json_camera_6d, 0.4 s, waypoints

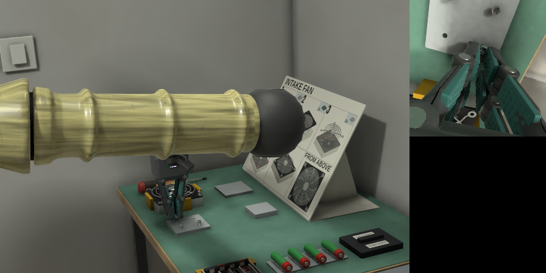R -76 175 1539, 6 96 29, -93 15 -32, 8. Base. Camera 631, -6 -96 -28
{"arm": {"position": [-0.076, 0.175, 1.539], "rotation": [0.352, 0.251, -0.902, -0.934, 0.155, -0.322], "gripper": 0.008}, "base": [0.000, 0.000, 0.000]}

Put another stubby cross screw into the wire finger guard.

{"arm": {"position": [-0.075, 0.121, 1.570], "rotation": [0.319, 0.248, -0.915, -0.946, 0.143, -0.291], "gripper": 0.000}, "base": [0.000, 0.000, 0.000]}
